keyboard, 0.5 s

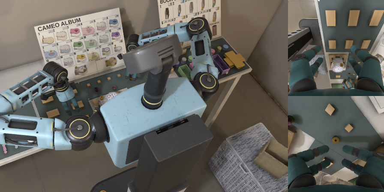R 96 1171 981, 13 99 -5, 38 0 93, 26, tips 19 -21 109, 19 21 109, -19 21 108, -19 -21 109. L -186 1065 715, 16 98 8, -45 0 89, 70, tips 19 43 131, 19 -43 131, -19 -43 131, -19 43 131. Base. Camera 1204, 10 80 59, 99 -12 0

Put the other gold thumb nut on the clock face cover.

R> w10 q28 L> x1
